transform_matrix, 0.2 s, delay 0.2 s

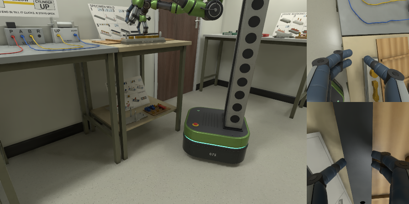R 686 -142 904, 1 0 -100, -83 55 -1, 49, tips 0 -32 144, 12 34 146, -12 34 146. L 580 362 993, 48 14 -87, 70 -65 28, 23, tips 0 21 145, 12 -20 146, -12 -20 147. Base. Camera 97 1440 974, 27 -88 -39, -96 -30 1
right matrix: -0.554 -0.832 0.007 0.686 -0.832 0.554 0.000 -0.142 -0.004 -0.006 -1.000 0.904; gripper: 0.049; thumb: 0.000 -0.032 0.144; index: 0.012 0.034 0.146; middle: -0.012 0.034 0.146
left matrix: 0.530 0.702 0.477 0.580 0.744 -0.654 0.135 0.362 0.407 0.283 -0.869 0.993; gripper: 0.023; thumb: 0.000 0.021 0.145; index: 0.012 -0.020 0.146; middle: -0.012 -0.020 0.147
base: 0.000 0.000 0.000

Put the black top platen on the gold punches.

right matrix: -0.901 -0.425 0.086 0.683 -0.423 0.905 0.044 -0.072 -0.097 0.003 -0.995 0.952; gripper: 0.035; thumb: 0.000 0.000 0.132; index: 0.012 0.007 0.139; middle: -0.012 0.007 0.139
left matrix: 0.530 0.702 0.477 0.580 0.745 -0.654 0.135 0.362 0.406 0.284 -0.869 0.993
